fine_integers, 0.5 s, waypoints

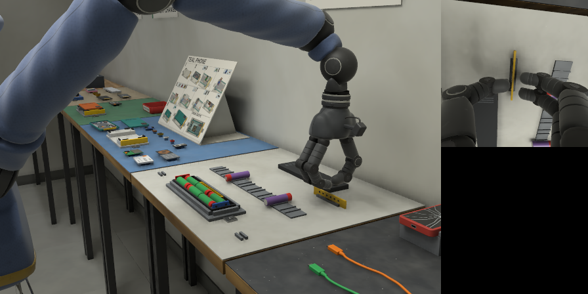R 721 -604 37, -6 1 -100, -99 10 6, 15, tips 0 -19 159, 15 18 160, -15 18 160. Base. Camera -19 -1338 402, 51 82 -25, 84 -54 -3
72128,-60367,3731,20803,-22998,-788,1502,0,-1942,15862,1517,1789,15977,-1517,1831,16018,0,0,0

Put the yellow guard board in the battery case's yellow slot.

72056,-60545,1203,20738,-22910,-731,1512,0,-1946,15866,1517,1849,16031,-1517,1886,16060,2,-5,-4
